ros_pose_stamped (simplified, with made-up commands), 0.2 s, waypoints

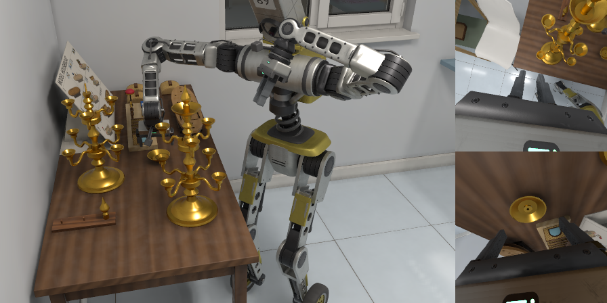R 260 -418 873, -36 -33 -87, 67 -74 1, 108. L 337 97 1208, 44 -19 -88, -63 -77 -15, 24. Base. Camera 1382 758 1743, -70 -52 -50, -59 81 -1
right_pose: {position: {x: 0.2602, y: -0.4185, z: 0.8730}, orientation: {x: 0.903, y: 0.346, z: -0.237, w: 0.094}}
right_gripper: {position: 0.1080}
left_pose: {position: {x: 0.3373, y: 0.0966, z: 1.2075}, orientation: {x: 0.906, y: -0.342, z: 0.248, w: 0.013}}
left_gripper: {position: 0.0239}
base: {forward: 0.0000, left: 0.0000, turn_left: 0.000}

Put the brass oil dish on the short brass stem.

right_pose: {position: {x: 0.2534, y: -0.4225, z: 0.8600}, orientation: {x: 0.906, y: 0.334, z: -0.242, w: 0.092}}
left_pose: {position: {x: 0.3376, y: 0.0965, z: 1.2078}, orientation: {x: 0.906, y: -0.342, z: 0.248, w: 0.013}}
